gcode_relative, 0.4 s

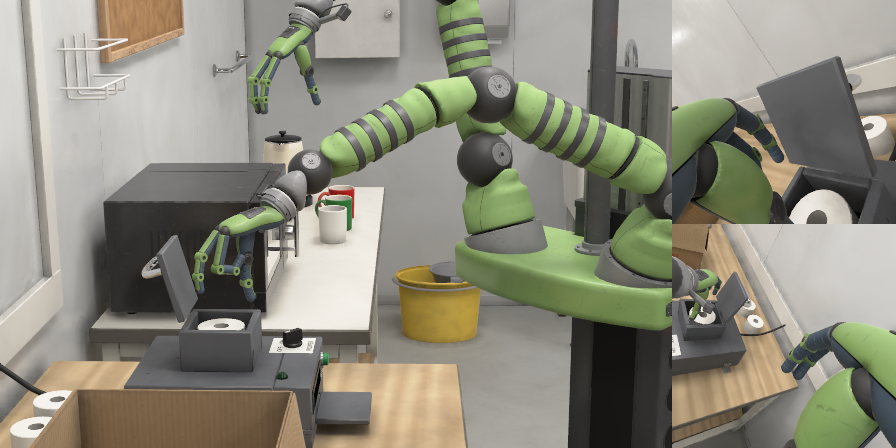R 514 -348 489, 0 0 -100, 100 0 0, 118, tips 15 -28 141, 23 110 144, 6 110 144. L 849 -113 231, 32 0 -95, -95 0 -32, 63, tips 15 14 144, 15 -95 144, 7 -34 81. Camera 1889 1363 780, -64 -73 -24, -75 66 -2

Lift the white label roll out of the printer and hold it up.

T2 G91 G1 X9.5 Y-0.6 Z-23.9 A0.0 B0.0 C0.0 S62.6
